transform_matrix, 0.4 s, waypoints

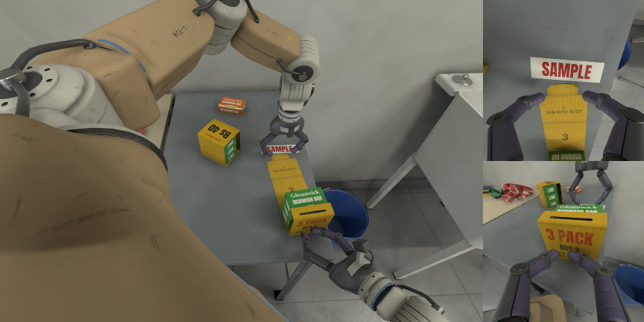R 318 133 843, 9 91 -41, 97 -17 -15, 13, tips 0 -16 146, 0 14 146. L 446 369 823, -1 -1 -100, 89 -46 0, 57, tips 0 37 136, 0 -36 137. Base. Head 53 51. Camera 66 62 1377, 37 50 -78, 80 -60 0
right matrix: 0.206 0.974 0.092 0.318 0.387 -0.167 0.907 0.133 0.899 -0.151 -0.412 0.843; gripper: 0.013; thumb: 0.000 -0.016 0.146; index: 0.000 0.014 0.146
left matrix: 0.464 0.886 -0.009 0.446 0.886 -0.464 -0.006 0.369 -0.009 -0.005 -1.000 0.823; gripper: 0.057; thumb: 0.000 0.037 0.136; index: 0.000 -0.036 0.137
base: 0.000 0.000 0.000
head: 0.930 0.896

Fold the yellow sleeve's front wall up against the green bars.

right matrix: 0.207 0.974 0.091 0.318 0.388 -0.167 0.906 0.133 0.898 -0.152 -0.412 0.843; gripper: 0.016; thumb: 0.000 -0.015 0.146; index: 0.000 0.017 0.147
left matrix: 0.463 0.886 -0.003 0.446 0.886 -0.463 -0.004 0.369 -0.005 -0.001 -1.000 0.819; thumb: 0.000 0.037 0.137
